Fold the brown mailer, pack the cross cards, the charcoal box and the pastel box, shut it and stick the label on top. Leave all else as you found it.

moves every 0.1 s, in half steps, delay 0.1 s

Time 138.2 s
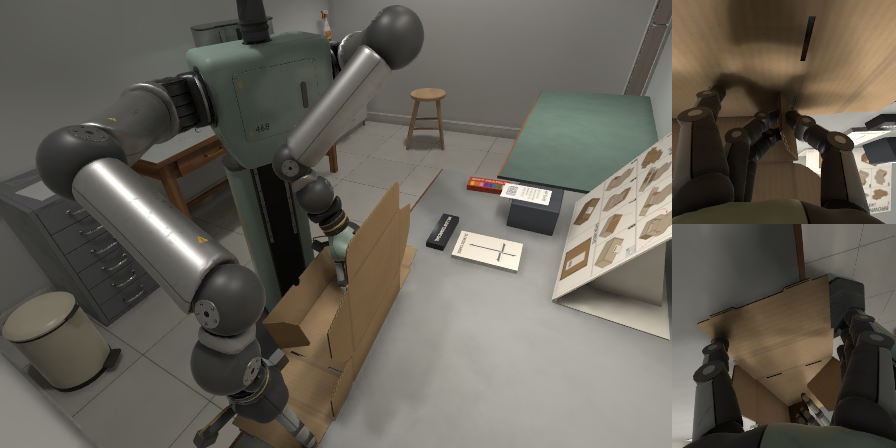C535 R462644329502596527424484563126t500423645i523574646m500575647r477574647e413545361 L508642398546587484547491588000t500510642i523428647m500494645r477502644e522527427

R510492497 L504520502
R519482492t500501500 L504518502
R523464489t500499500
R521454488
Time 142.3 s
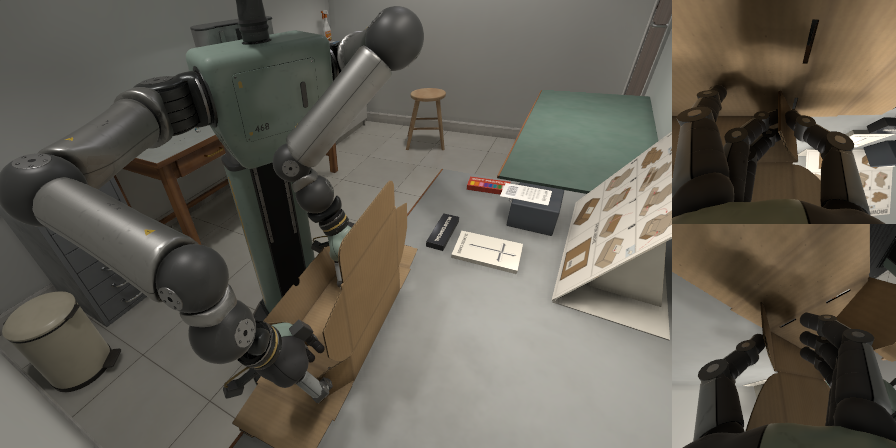C535 R479637342536588530451490586040t500469645i523528646m500527647r477528646e393554360 L507643398546587481548494588000t500509641i523429648m500494645r477502644e523528427

R492502537487518505500e457498505
R494502538488508503500
R499502540486502502500
R503502541486500502500
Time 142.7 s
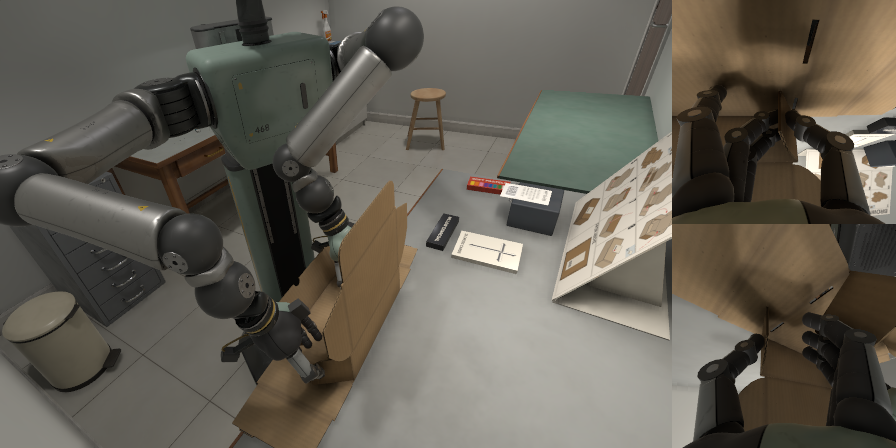C535 R476637349535592517463497593044t500468645i523529647m500529647r477530646e384554362 L507643398546587481548494588000t500509641i523428648m500494645r477502644e523528427

R509504541486496502500
R515504542486492502500t500503499
R520504540488484499500
R522504535488478497500t500504499
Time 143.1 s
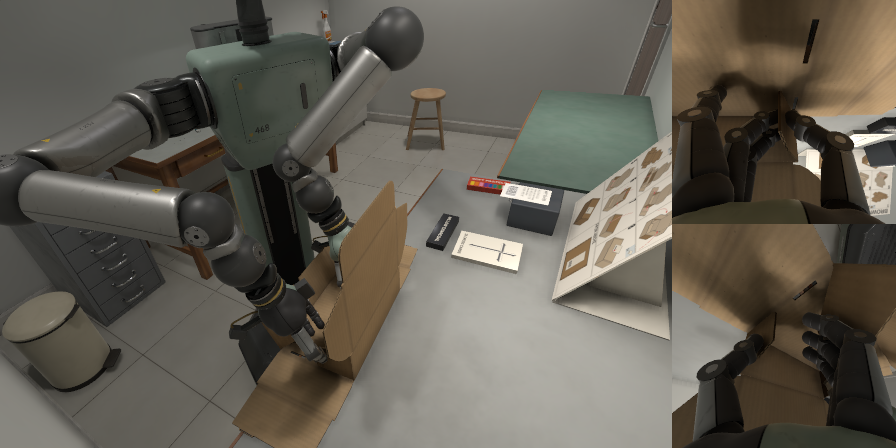C535 R478638357534594507461507592045t500466645i523529647m500529647r477530646e383554362 L507643398546587481548494588000t500509641i523429648m500494645r477502644e523528427

R525504527490474497500
R528502521490474497500t500503500
R531502514490476497500
R533502510490476497500i500501500
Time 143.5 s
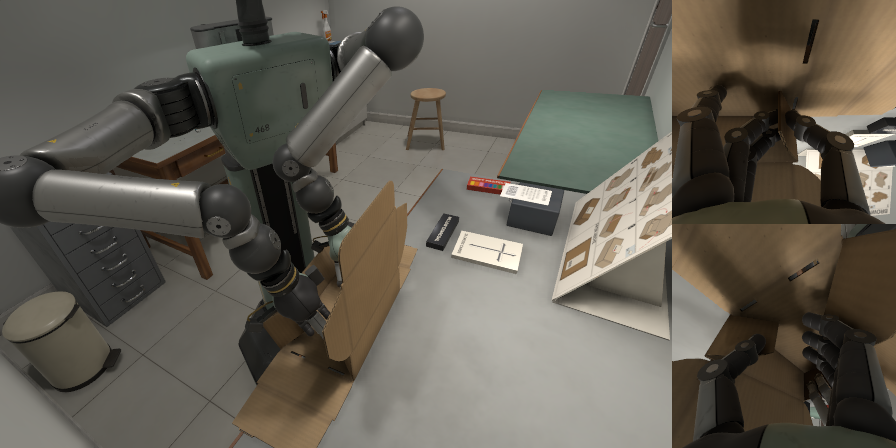C535 R483639363535594506446515583042t500469645i523529647m500529647r477530646e386554362 L507643398546587481548494588000t500509641i523429648m500494645r477502644e523528427

R530502503490480497500
R526500501492484497500
R520500498494488499500t500499500
R514500498496490500500
